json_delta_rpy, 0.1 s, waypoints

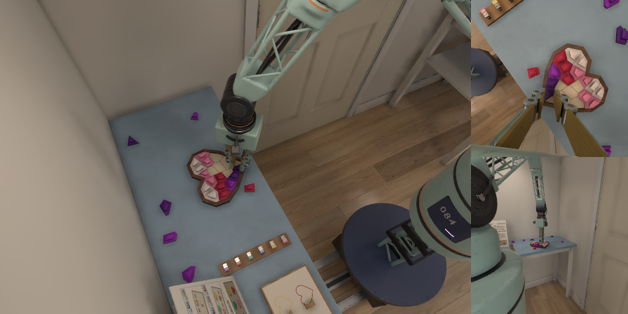R 630 -461 64, 0 0 -100, 75 -66 0, 23. Base. Camera 860 -7 986, -22 -45 -87, -90 43 1

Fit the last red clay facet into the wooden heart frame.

{"arm": {"position": {"x": -0.4, "y": 34.4, "z": 8.0}, "rotation": {"roll": 0.0, "pitch": 0.0, "yaw": 6.5}, "grip": 0.17}, "base": {"forward": 0.2, "left": -0.1, "turn_left": 0.0}}
